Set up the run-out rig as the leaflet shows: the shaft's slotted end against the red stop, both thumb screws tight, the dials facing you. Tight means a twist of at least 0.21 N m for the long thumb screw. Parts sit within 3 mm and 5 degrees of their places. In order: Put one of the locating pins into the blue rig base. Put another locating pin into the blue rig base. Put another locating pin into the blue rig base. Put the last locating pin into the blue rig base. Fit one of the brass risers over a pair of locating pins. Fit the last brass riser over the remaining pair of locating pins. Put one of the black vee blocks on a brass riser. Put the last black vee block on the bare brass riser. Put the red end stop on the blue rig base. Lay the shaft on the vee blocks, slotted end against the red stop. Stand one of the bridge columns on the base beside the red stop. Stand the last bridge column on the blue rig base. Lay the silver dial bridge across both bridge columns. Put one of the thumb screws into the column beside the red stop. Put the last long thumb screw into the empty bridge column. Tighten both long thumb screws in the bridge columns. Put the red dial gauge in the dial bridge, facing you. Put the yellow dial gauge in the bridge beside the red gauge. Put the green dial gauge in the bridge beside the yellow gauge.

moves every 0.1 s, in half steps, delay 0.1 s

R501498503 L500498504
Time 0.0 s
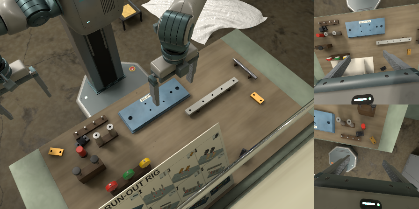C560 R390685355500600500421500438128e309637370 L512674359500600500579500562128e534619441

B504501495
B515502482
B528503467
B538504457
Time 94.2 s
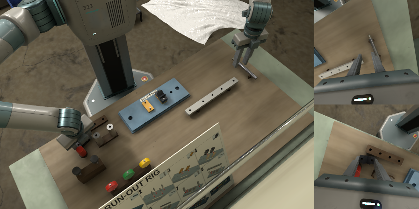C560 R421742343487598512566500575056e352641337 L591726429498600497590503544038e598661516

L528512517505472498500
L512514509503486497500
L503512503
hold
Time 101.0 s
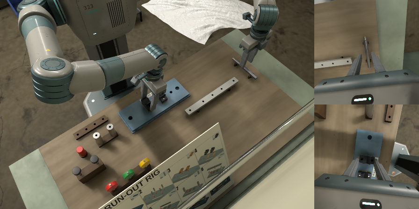C560 R487732382486598490441500581056e433633344 L597729431500600500581500559038e598661516

R497510501
R497510501
R497508501
R497506501
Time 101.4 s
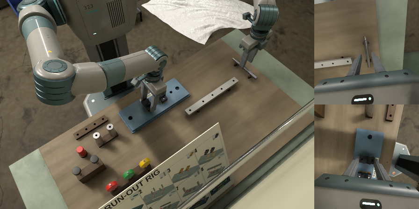C560 R487734382485598490441500581056e433634344 L596729431500600500581500559038e598661516

hold
R497498501
hold
hold
hold
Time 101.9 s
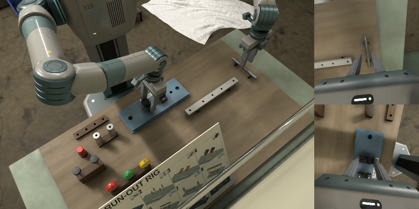C560 R487734382486598490441500581056e433635344 L596729431500600500581500559038e598661516

hold
hold
R497498501500500500515
hold
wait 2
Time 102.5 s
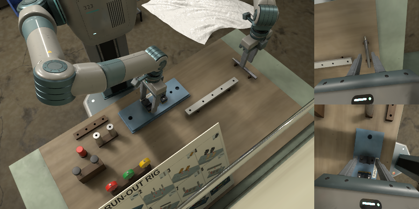C560 R487734382485598490441500581071e433635344 L596729431500600500581500559038e598661516

hold
R497492501
R497480501
R498462499
R496444499
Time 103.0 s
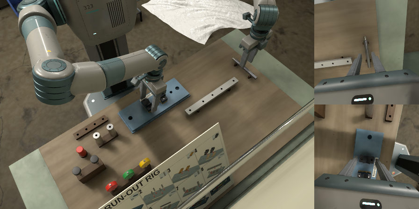C560 R487731382485598490441500581071e433633344 L597729431500600500581500559038e598661516

R485440490501492498500
R468448477501480498500
R452464462503468499500
R442478454503462499474
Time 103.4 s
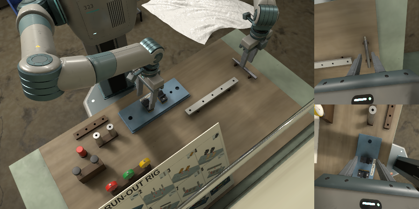C560 R483722379488599489433500574071e424627342 L597729431500600500581500559038e598661516

R439484453503458497500
R439486451503458497500e407502473
R437488452505458498500e405500479
R438488450504458500500
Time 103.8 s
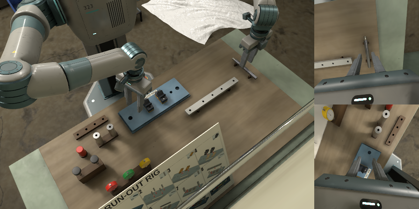C560 R472720370493599489416500554045e407627337 L596729431500600500581500559038e598661517

R437488452504458500500
R437488452503458497500
R437492452503458497500
R437494452504458500500
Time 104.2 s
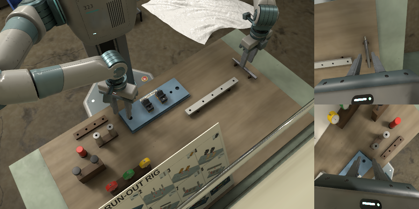C560 R461718360497599490404500529045e387629334 L596729431500600500581500559038e598661517

R437496452504458501500e406512500
R437496452504458501500
R437498452504458501500
R437498452504458501500
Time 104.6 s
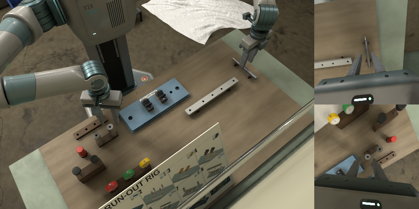C560 R450717352499600492400500502045e370632335 L596729431500600500581500559038e598662517

R435500452504458501500
R435500452504458501500
R436500454506458502500e425520516
R436498454506458500500e430516520
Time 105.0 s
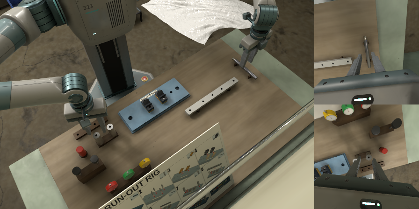C560 R438718343500600496403499475045e354636338 L596729431500600500581500559038e598661517

R437498452504458501500e432514521
R435502452504456501500e441518520
R440508456504460501500e450520517
R448514463504466501500
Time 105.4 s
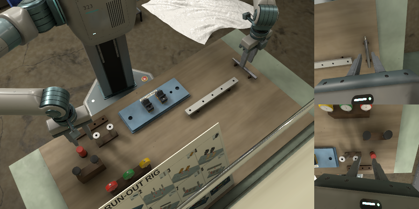C560 R427718334501600499413500450045e342639342 L596729431500600500581500559038e598661517

R462518475501476503500
R480518486
R491514495
hold
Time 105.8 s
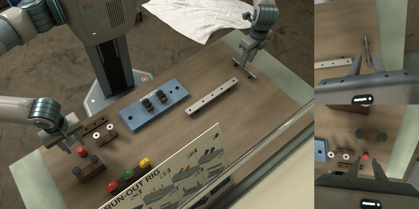C560 R422721330500600500419500441045e339642343 L596729431500600500581500559038e598661517

hold
hold
hold
R501508503
R502518505
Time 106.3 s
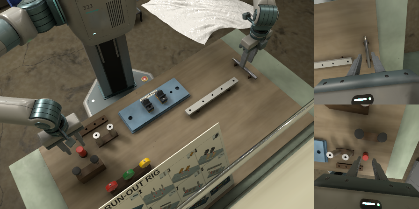C560 R422722330500600500419500441045e339642343 L596729431500600500581500559038e598661517

R502530505501498498500
R502536505
R500538504
R499536504
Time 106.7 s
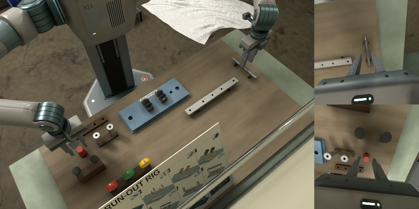C560 R423728331500600500419500441045e340645342 L596729431500600500581500559038e598661517

R497530501
R497520501
R499510502
hold
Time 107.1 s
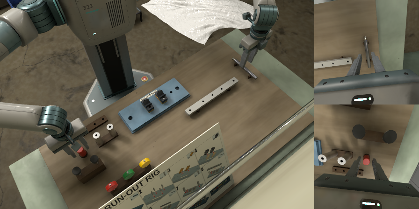C560 R423733331500600500419501441045e340648341 L596729431500600500581500559038e598661517

hold
hold
R497498501500500500472
hold
hold
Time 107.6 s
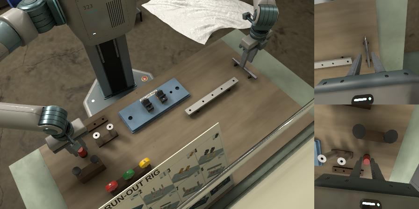C560 R423733331500600500419500441026e340648341 L596729431500600500581500559038e598661517

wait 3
R500486500
R500472500e506482500
R499456502
R500444504
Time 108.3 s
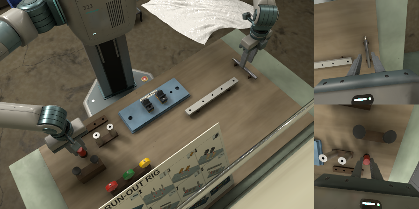C560 R423730331500600501419500441026e340645342 L596729431500600500581500559038e598661517

R510432512
R524424522
R544418536
R562418550e563444486
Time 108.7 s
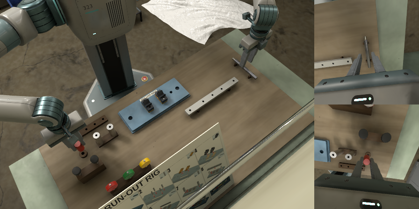C560 R426718333501600500419500441026e343639342 L596729431500600500581500559038e598662517

R578438564e583446480
R591464576e599456476
R598486580500500500500e611470474
R600494581e618474477
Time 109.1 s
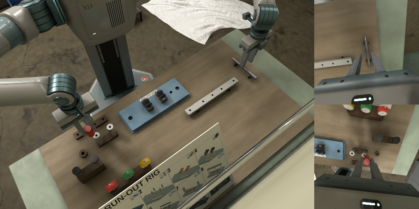C560 R441708345500600500419500441026e360630338 L596729431500600500581500559038e598661517

R600498581e622478483
R600500581e625482488
R599504583e626484495
R600506581e630490501
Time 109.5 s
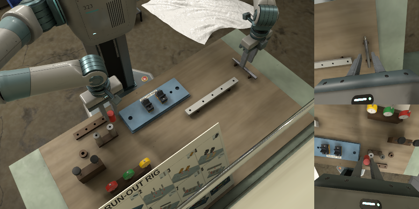C560 R460708360499600499419499441026e383626335 L597729431500600500581500559038e598661517

R600508581e632494508
R598508580e631496516
R598508580e630496524
R598508580e628500530
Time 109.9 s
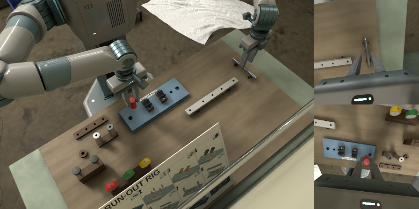C560 R479710374499600500419499441026e408624338 L597729431500600500581500559038e598661517

R600508581e626504535
R600508581e624508541
R600510581e619510548
R595514577e611512551
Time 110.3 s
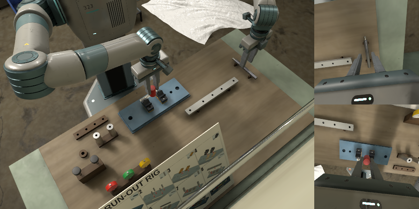C560 R497712389499600500419499441026e431625346 L597729431500600500581500559038e598661516

R575532563
R551552545
R527560523
R511554511
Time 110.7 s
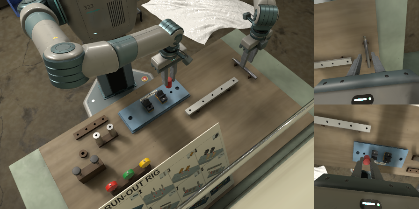C560 R511719400499600500419499441026e445630352 L597729431500600500581500559038e598661516

R501538503
R497526501
R497512501
R497504501
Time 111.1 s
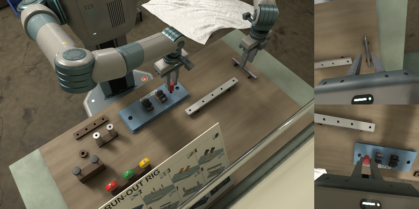C560 R512726400500600500419500441026e446634352 L596729431500600500581500559038e598661516

hold
hold
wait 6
R497500501
R497502501
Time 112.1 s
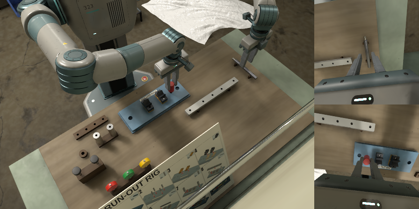C560 R512726400500600500419500441026e446634352 L596729431500600500581500559038e598661516

R497504501
R497506501
R497508501
R497510501
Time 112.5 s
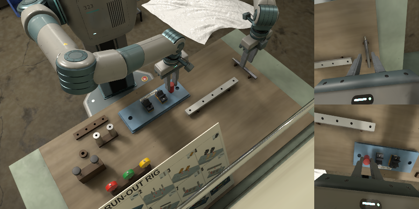C560 R512728400500600500419500441026e447635352 L596729431500600500581500559038e598661516

R497510501
R497510501
R497510501
R497510501
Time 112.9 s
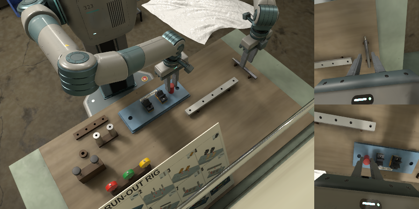C560 R512730400500600500419500441026e447636352 L596729431500600500581500559038e598661516

R497508501
R497506501
R497506501
hold
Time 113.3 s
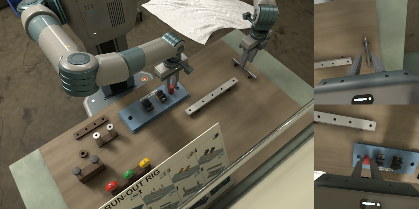C560 R512731400500600500419500441026e447637351 L596729431500600500581500559038e598661516

R497498501
hold
hold
hold
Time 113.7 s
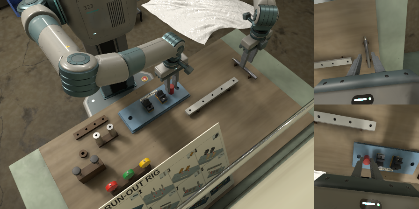C560 R512731400500600500419500441026e447637351 L596729431500600500581500559038e598662516

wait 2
R497498501500500500516 L499504502
R497496501 L499514502
R497486501 L502526501
R496470500 L502532501
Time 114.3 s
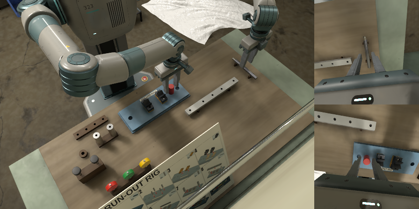C560 R512731401500600500419500441042e447637352 L597731431500600500581500559038e598662516

R491452495 L501536503
R480442486 L499532502
R455450466 L497524501
R426464446 L496516499
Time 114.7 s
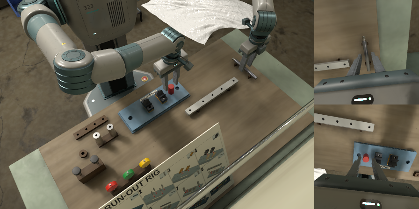C560 R510722399500600500419500441042e442631350 L597738432500600500581500559038e598663516

R406476428e397484450 L496508499
R397482422500500500503e384488449 L496502500500500500470
R397484422e380490454 L497498501
R397484422e378494462
